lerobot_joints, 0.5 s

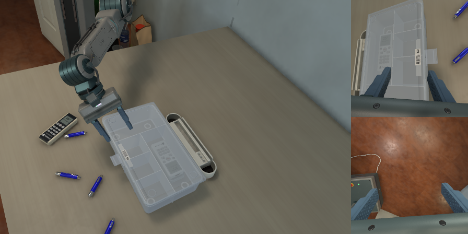R joints -43 121 70 133 -59 -20, 527 -710 1174, 0 0 -100, 0 -100 0, 110. L joints 21 18 72 -18 -82 -151, 622 529 903, 14 59 -80, 58 -70 -41, 63. Torso joints 917. Camera 1099 731 1566, -67 -6 -74, -25 96 14
{"right_j1.pos": -43.3, "right_j2.pos": 121.4, "right_j3.pos": 70.4, "right_j4.pos": 133.4, "right_j5.pos": -58.7, "right_j6.pos": -19.5, "right_grip.pos": 100, "left_j1.pos": 21.4, "left_j2.pos": 18.1, "left_j3.pos": 72.2, "left_j4.pos": -18.4, "left_j5.pos": -82.0, "left_j6.pos": -150.8, "left_grip.pos": 57, "t1.pos": 917.5}

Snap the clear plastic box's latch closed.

{"right_j1.pos": -42.9, "right_j2.pos": 121.2, "right_j3.pos": 70.7, "right_j4.pos": 133.0, "right_j5.pos": -58.8, "right_j6.pos": -19.3, "right_grip.pos": 100, "left_j1.pos": 33.8, "left_j2.pos": 16.8, "left_j3.pos": 52.7, "left_j4.pos": -20.8, "left_j5.pos": -81.4, "left_j6.pos": -148.2, "left_grip.pos": 57, "t1.pos": 917.5}
